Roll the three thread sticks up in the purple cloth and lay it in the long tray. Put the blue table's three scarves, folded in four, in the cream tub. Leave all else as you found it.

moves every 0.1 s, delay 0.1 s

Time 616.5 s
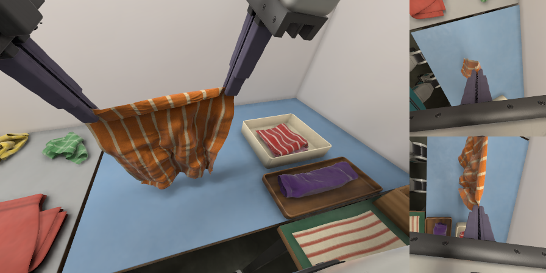C542 R508531319481593530478466591002e588501303 L449535304503594535489465593002e391480230 E485542

hold
hold
hold
hold
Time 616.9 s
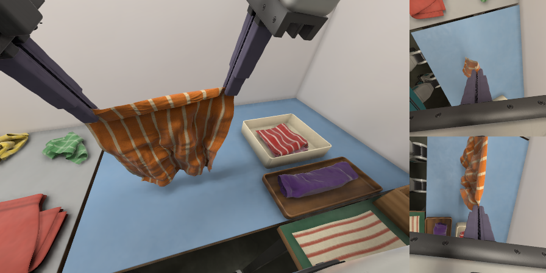C542 R508531319481593530478466591002e588501303 L449535304503594535489465593002e391480230 E485542

hold
hold
hold
hold
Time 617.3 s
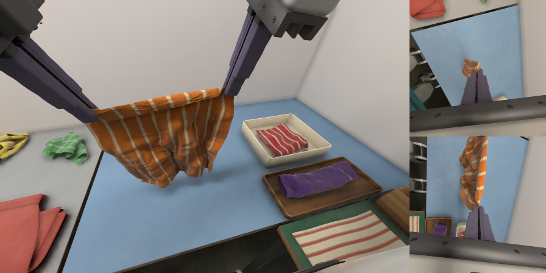C542 R508531319481593530478466591002e588501303 L449535304503594535489465593002e391480230 E485542

hold
R504502496 L499502495
R505503490 L501503490500500502500
R507504484500501499500 L502504483
R508505479 L504505478
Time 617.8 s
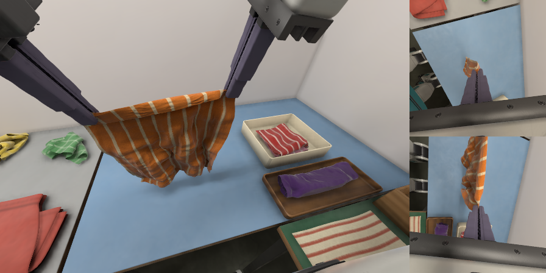C542 R509531316481593531478466591002e589501302 L450536301502593536490465593002e391480227 E485542

R509506473 L505507472
R510507470499502499500 L506508469499499501500
R510509468 L507509468498499501500
R510512469498501498500e508495493 L507512469497499501500
